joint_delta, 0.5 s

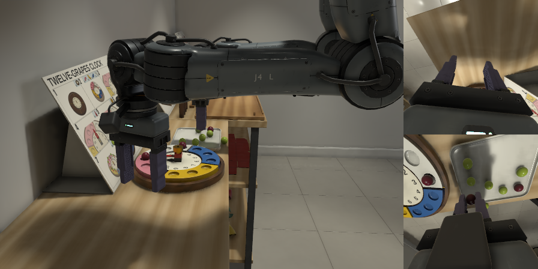R joints -13 1 -4 104 -2 -90 -9, 353 -224 78, 0 -1 -100, 26 -97 1, 22. L joints -20 -10 15 117 -39 -97 -78, 299 251 122, 0 0 -100, 99 -16 0, 59. Torso joints 669. Base. Camera 14 746 403, 31 -89 -33, -94 -33 0

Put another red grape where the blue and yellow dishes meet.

R479577246536572507692498
